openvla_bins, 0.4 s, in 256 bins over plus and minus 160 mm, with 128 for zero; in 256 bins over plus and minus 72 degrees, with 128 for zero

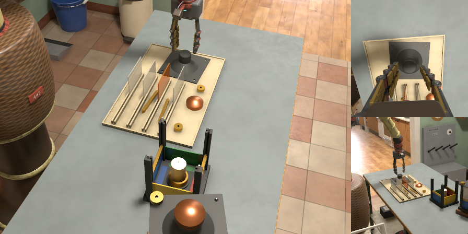R 34 -245 1316, -1 69 72, 94 25 -22, 58. Base. Camera 881, 2 -69 -72

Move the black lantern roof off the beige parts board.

128 136 138 128 128 128 112 128 128 128
